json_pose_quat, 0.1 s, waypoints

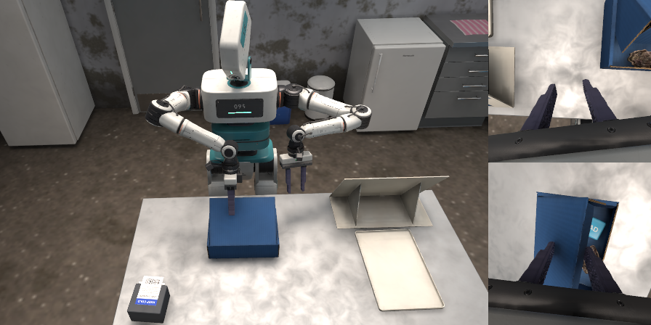R 492 -40 168, 29 -1 -96, -96 0 -29, 57. L 375 235 151, 26 4 -97, 19 -98 1, 50. Base. Camera 1534 21 1333, -75 0 -66, 1 100 -2
{"right": {"position": [0.492, -0.040, 0.168], "rotation": [0.103, -0.698, 0.700, -0.107], "gripper": 0.057}, "left": {"position": [0.375, 0.235, 0.151], "rotation": [0.007, -0.987, -0.095, -0.130], "gripper": 0.050}, "base": [0.000, 0.000, 0.000]}

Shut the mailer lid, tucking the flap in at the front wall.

{"right": {"position": [0.485, -0.042, 0.153], "rotation": [0.131, -0.694, 0.695, -0.134], "gripper": 0.055}, "left": {"position": [0.353, 0.239, 0.159], "rotation": [0.009, -0.989, -0.125, -0.079]}}
